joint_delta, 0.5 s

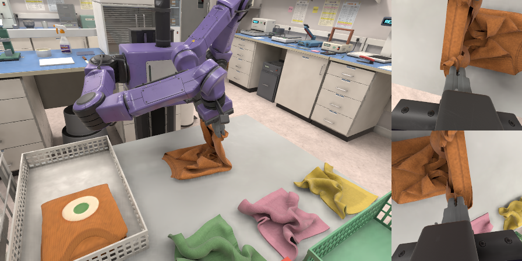R joints 81 18 113 91 -47 -116 -67, 468 41 947, -12 33 -94, 6 94 33, 4. L joints 158 5 56 121 -20 -79 96, 338 48 947, 16 30 -94, -6 -95 -32, 3. Torso joints 647. Base. Camera 986 -327 1319, -76 41 -51, 45 89 5

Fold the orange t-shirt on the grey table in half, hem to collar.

R503489497491500501497501 L505500495504504498505502
